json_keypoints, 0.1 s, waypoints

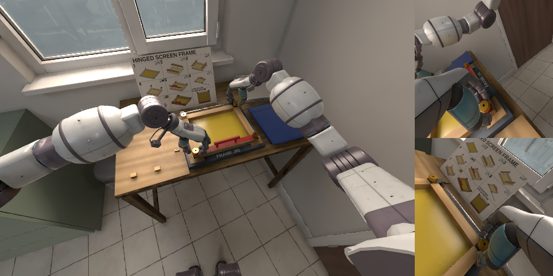R 815 -251 80, 0 -2 -100, 82 57 -1, 35, tips 21 31 153, 34 85 154, 9 86 155. L 540 -4 79, 0 0 -100, -4 100 0, 34, tips 22 -31 153, 34 -86 155, 9 -85 154. Base. Head -8 54. Camera 185 -10 640, 59 -8 -80, -13 -99 0
{"right": {"points": [815.3, -248.5, 200.4, 792.2, -266.4, 80.8, 837.2, -235.4, 80.0], "thumb": [21.1, 30.6, 152.8], "index": [33.7, 85.0, 154.3], "middle": [9.3, 86.1, 154.7]}, "left": {"points": [540.1, -4.4, 199.4, 538.9, 22.8, 79.4, 540.8, -31.3, 79.4], "thumb": [21.7, -31.3, 152.8], "index": [34.1, -86.3, 154.7], "middle": [9.1, -85.4, 154.3]}, "base": [0.0, 0.0, 0.000], "head": [-0.134, 0.935]}

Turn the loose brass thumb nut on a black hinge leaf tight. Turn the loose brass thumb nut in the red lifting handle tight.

{"right": {"points": [816.3, -250.5, 200.4, 800.4, -274.9, 80.7, 830.7, -228.8, 80.0], "thumb": [21.3, 30.2, 152.8], "index": [33.7, 85.2, 154.3], "middle": [9.3, 85.7, 154.0]}, "left": {"points": [538.2, -3.3, 199.4, 528.7, 20.6, 79.1, 549.4, -29.3, 79.7], "thumb": [21.8, -31.0, 152.8], "index": [34.1, -86.2, 154.7], "middle": [9.1, -85.9, 154.5]}, "base": [-0.1, 0.0, 0.000], "head": [-0.133, 0.935]}
